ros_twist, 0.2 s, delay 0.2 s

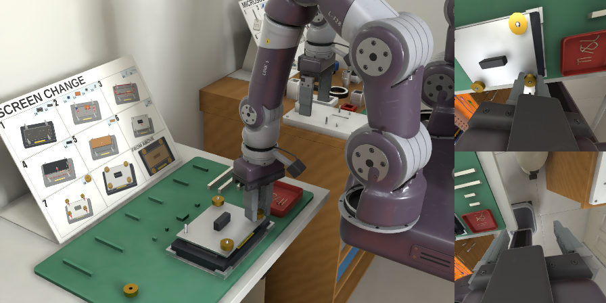R 345 -187 177, 0 0 -100, 0 -100 0, 94. L 310 145 65, -1 0 -100, -34 -94 0, 25. Base. Camera -127 947 682, 47 -75 -47, -84 -54 1

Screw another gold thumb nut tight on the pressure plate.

right_twist: {linear: {x: 0.000, y: 0.000, z: 0.000}, angular: {x: 0.00, y: 0.00, z: 0.00}}
right_gripper: {position: 0.094}
left_twist: {linear: {x: 0.000, y: 0.000, z: 0.000}, angular: {x: -0.02, y: 0.04, z: -2.21}}
left_gripper: {position: 0.019}
cmd_vel: {linear: {x: 0.000, y: 0.000}, angular: {z: 0.00}}
